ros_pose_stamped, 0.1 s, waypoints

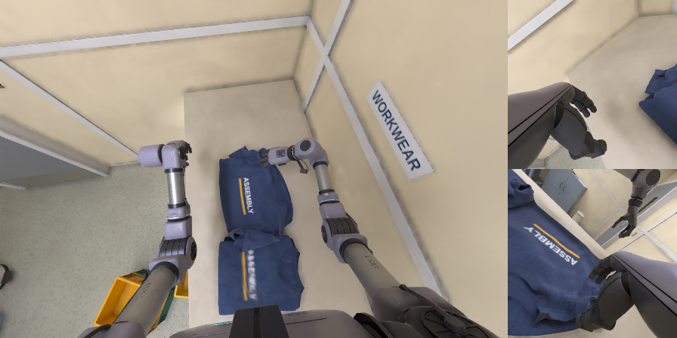R 525 -131 103, 17 10 -98, 6 99 12, 64, tips 15 7 124, 24 86 125, 5 86 125, -14 86 122, -36 87 109. L 578 260 162, -9 -7 -99, -100 4 9, 51, tips 15 -14 124, 23 -80 125, 5 -80 125, -14 -80 122, -35 -80 110. Base. Camera 215 -6 868, 36 -4 -93, -11 -99 0
right_pose: {position: {x: 0.5250, y: -0.1309, z: 0.1030}, orientation: {x: 0.036, y: 0.994, z: 0.055, w: 0.082}}
right_gripper: {position: 0.0641}
right_thumb: {thumb_x: 0.0147, thumb_y: 0.0072, thumb_z: 0.1244}
right_index: {index_x: 0.0241, index_y: 0.0863, index_z: 0.1250}
right_middle: {middle_x: 0.0050, middle_y: 0.0865, middle_z: 0.1249}
right_ring: {ring_x: -0.0143, ring_y: 0.0863, ring_z: 0.1216}
right_little: {little_x: -0.0364, little_y: 0.0867, little_z: 0.1093}
left_pose: {position: {x: 0.5781, y: 0.2601, z: 0.1623}, orientation: {x: 0.693, y: -0.719, z: -0.007, w: 0.055}}
left_gripper: {position: 0.0514}
left_thumb: {thumb_x: 0.0147, thumb_y: -0.0139, thumb_z: 0.1244}
left_index: {index_x: 0.0235, index_y: -0.0802, index_z: 0.1255}
left_middle: {middle_x: 0.0050, middle_y: -0.0805, middle_z: 0.1253}
left_ring: {ring_x: -0.0138, ring_y: -0.0805, ring_z: 0.1215}
left_little: {little_x: -0.0351, little_y: -0.0804, little_z: 0.1095}
base: {forward: 0.0000, left: 0.0000, turn_left: 0.000}

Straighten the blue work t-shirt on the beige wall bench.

right_pose: {position: {x: 0.5227, y: -0.1356, z: 0.0980}, orientation: {x: 0.004, y: 0.995, z: 0.053, w: 0.089}}
right_gripper: {position: 0.0652}
right_thumb: {thumb_x: 0.0148, thumb_y: 0.0066, thumb_z: 0.1244}
right_index: {index_x: 0.0239, index_y: 0.0868, index_z: 0.1250}
right_middle: {middle_x: 0.0050, middle_y: 0.0870, middle_z: 0.1249}
right_ring: {ring_x: -0.0141, ring_y: 0.0860, ring_z: 0.1216}
right_little: {little_x: -0.0362, little_y: 0.0867, little_z: 0.1093}
left_pose: {position: {x: 0.5781, y: 0.2603, z: 0.1625}, orientation: {x: 0.692, y: -0.720, z: -0.008, w: 0.056}}
left_gripper: {position: 0.0516}
left_thumb: {thumb_x: 0.0148, thumb_y: -0.0147, thumb_z: 0.1244}
left_index: {index_x: 0.0234, index_y: -0.0804, index_z: 0.1255}
left_middle: {middle_x: 0.0050, middle_y: -0.0800, middle_z: 0.1253}
left_ring: {ring_x: -0.0136, ring_y: -0.0801, ring_z: 0.1216}
left_little: {little_x: -0.0347, little_y: -0.0806, little_z: 0.1095}
base: {forward: 0.0000, left: 0.0001, turn_left: 0.000}
